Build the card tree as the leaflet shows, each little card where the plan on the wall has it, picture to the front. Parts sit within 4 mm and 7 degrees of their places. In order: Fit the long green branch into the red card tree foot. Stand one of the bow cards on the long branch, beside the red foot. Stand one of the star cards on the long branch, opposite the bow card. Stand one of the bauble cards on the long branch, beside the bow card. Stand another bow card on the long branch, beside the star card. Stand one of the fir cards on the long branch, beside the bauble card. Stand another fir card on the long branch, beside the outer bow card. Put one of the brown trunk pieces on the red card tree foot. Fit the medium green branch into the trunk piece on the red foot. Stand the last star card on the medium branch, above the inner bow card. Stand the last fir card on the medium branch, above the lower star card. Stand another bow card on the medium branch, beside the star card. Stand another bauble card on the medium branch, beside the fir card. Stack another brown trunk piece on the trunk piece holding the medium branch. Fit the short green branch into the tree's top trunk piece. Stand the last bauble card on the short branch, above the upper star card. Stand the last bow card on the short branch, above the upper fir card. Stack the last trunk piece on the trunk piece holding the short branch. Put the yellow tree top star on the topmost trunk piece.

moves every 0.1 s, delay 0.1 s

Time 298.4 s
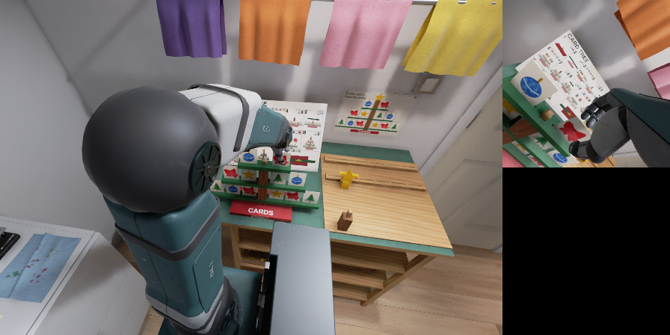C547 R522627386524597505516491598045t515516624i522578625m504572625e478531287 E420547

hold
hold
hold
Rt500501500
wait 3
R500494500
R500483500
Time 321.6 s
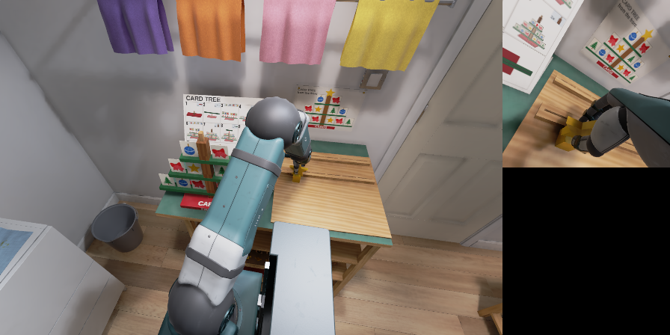C547 R546680419500600500548500588019t515529624i521563625m505562625e507563339 E420547

Rt500504500i500495500
Rt500504500i500495500m500495500
Rt500499500i500495500m499500500
Rt500499500
Rt501508498i500496498m500498499
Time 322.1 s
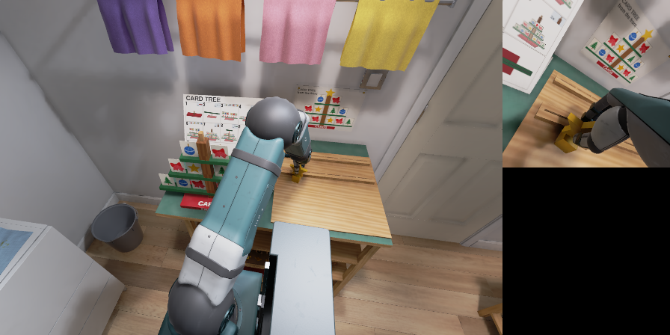C547 R546680419500600500548500588010t515532625i521557626m504557626e507563339 E420547

Rt502517495i499493497m500494498
R499498499t502522492i499489495m501493497
R494487497500499500500t502520493
R488473494500498500500i499487495m501493497
R480461490500497500500m500493497
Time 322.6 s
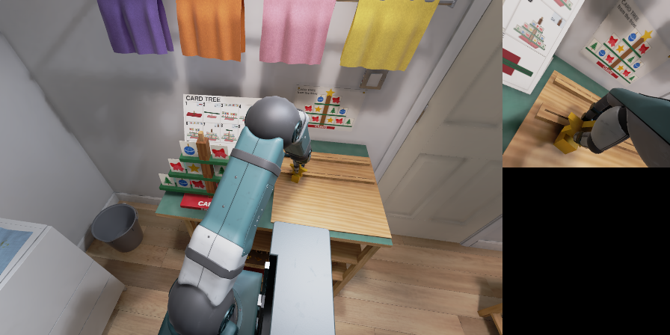C547 R545678419500600500548500588007t516535624i521556625m504557625e506562338 E420547

R473456487500497500500
R469454485500496500500
R467453485500496500500
R467453485499495500500
R467454485499495500500
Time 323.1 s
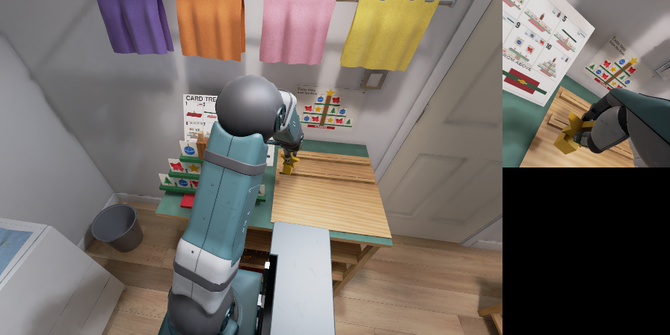C547 R532656412500600501542499591007t516534624i520556625m504556625e495546324 E420547

R467454486499495501500
R467453486499495501500
R467453485499495501500
R467453485500495500500
R467453485500494500500
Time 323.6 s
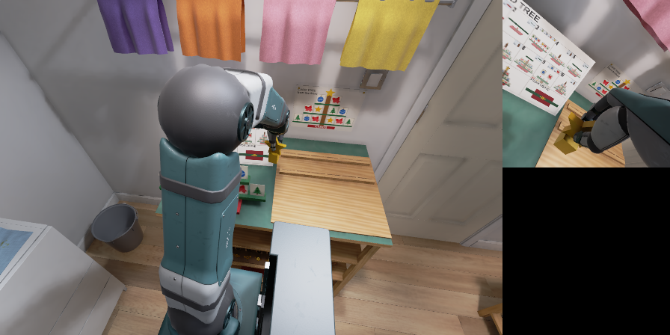C547 R517634405500600501535499594007t516534624i520556625m504556625e484534304 E420547

R466453486499494500500
R466453486499494501500
R466454486499494501500
R466454486500493500500
R467455486500493500500
